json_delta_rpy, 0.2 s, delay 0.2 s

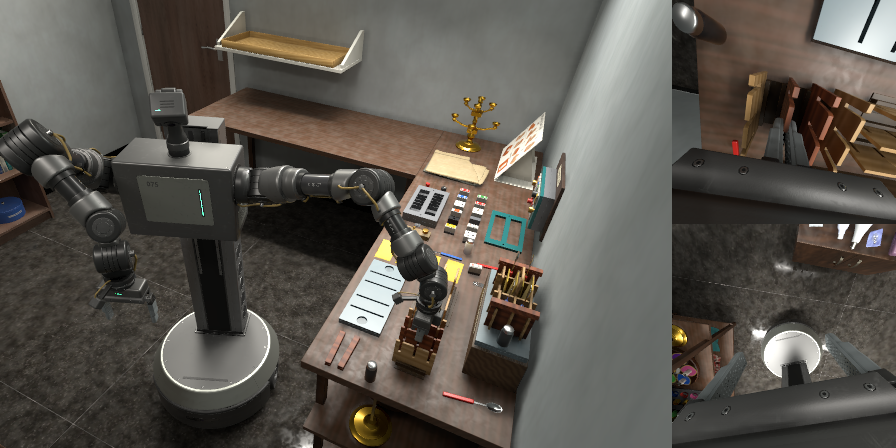R 455 -35 161, 0 0 -100, 0 -100 0, 110. L 399 759 94, 0 0 -100, -93 37 0, 5. Base. Camera 1221 489 1063, -81 0 -58, -4 100 6

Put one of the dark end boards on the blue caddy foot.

{"left": {"position": {"x": -15.0, "y": -14.6, "z": 36.1}, "grip": 0.00}}
